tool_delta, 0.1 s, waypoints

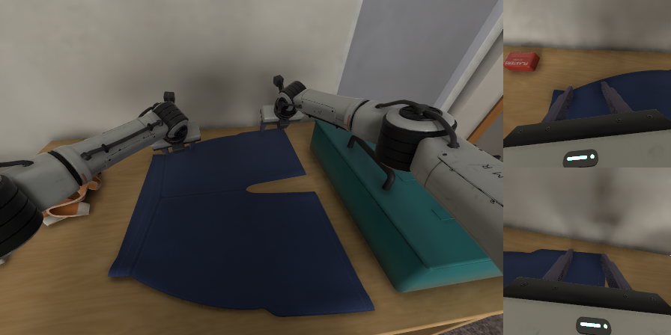R 80 407 702, -12 74 66, 98 0 17, 69. L -245 408 564, -26 74 62, 92 0 39, 70. Base. Head -14 41. Camera 1178, 0 66 75, 100 0 0

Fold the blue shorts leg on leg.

R498500502 L498500502 B500500500 E501500
